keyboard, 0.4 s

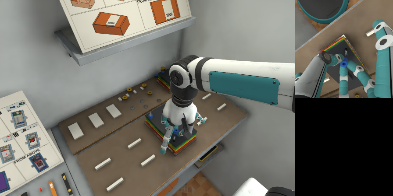R 97 514 357, 0 100 0, -63 0 78, 11, tips 0 -14 146, 90 -29 145, 8 11 146, -8 11 147, -100 -32 140. Base. Camera 648, -1 70 71, 100 1 0

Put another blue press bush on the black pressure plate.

> a3 f3 s9 x11 index 1 0 0
